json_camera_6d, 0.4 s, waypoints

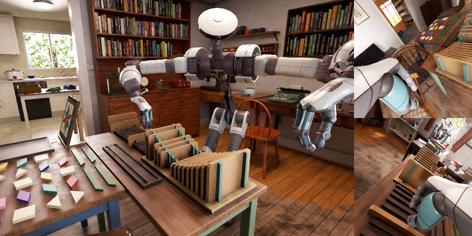R -187 39 1249, 0 97 25, 60 20 -77, 20, tips 19 40 153, 29 80 155, 5 81 155. L 357 61 551, 1 97 26, 97 -7 22, 17, tips 19 -40 153, 30 -78 155, 6 -78 155. Base. Camera 487, -1 -97 -26
{"right": {"position": [-0.187, 0.039, 1.249], "rotation": [0.799, -0.154, 0.581, 0.601, 0.199, -0.774], "gripper": 0.020, "thumb": [0.019, 0.040, 0.153], "index": [0.029, 0.080, 0.155], "middle": [0.005, 0.081, 0.155]}, "left": {"position": [0.357, 0.061, 0.551], "rotation": [-0.227, -0.251, 0.941, 0.974, -0.072, 0.216], "gripper": 0.017, "thumb": [0.019, -0.040, 0.153], "index": [0.030, -0.078, 0.155], "middle": [0.006, -0.078, 0.155]}, "base": [0.000, 0.000, 0.000]}

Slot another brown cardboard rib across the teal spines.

{"right": {"position": [-0.199, 0.055, 1.269], "rotation": [0.800, -0.158, 0.579, 0.601, 0.210, -0.771], "gripper": 0.021, "thumb": [0.019, 0.039, 0.153], "index": [0.029, 0.080, 0.155], "middle": [0.005, 0.081, 0.155]}, "left": {"position": [0.357, 0.062, 0.550], "rotation": [-0.227, -0.251, 0.941, 0.974, -0.072, 0.216], "gripper": 0.018, "thumb": [0.019, -0.040, 0.153], "index": [0.030, -0.077, 0.155], "middle": [0.006, -0.078, 0.155]}, "base": [0.000, 0.000, 0.000]}
